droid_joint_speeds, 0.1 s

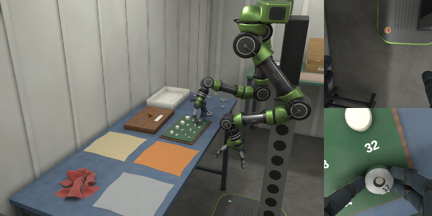R joints -22 -13 118 27 -79 134, 375 -50 897, -1 -3 -100, -35 -94 3, 33, tips 0 -25 144, 12 25 146, -12 25 146. L joints 1 -49 123 0 -103 -6, 117 212 804, 19 -6 -98, -98 7 -20, 126, tips 0 75 145, 12 -74 147, -12 -74 147. Torso joints 698. Base. Camera -122 1648 1690, 38 -85 -38, -91 -40 -1

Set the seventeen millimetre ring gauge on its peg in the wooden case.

[-0.01, 0.00, -0.06, 0.00, 0.06, -0.02, 0.85, 0.000, 0.000, 0.000, 0.000, 0.000, 0.000, 0.000, 0.000, 0.000, 0.01, 0.00, 0.00, 0.00, 0.00, -0.01, 0.00, 0.000, 0.000, 0.000, 0.000, 0.000, 0.000, 0.000, 0.000, 0.000, 0.000, 0.000, 0.000, 0.00]
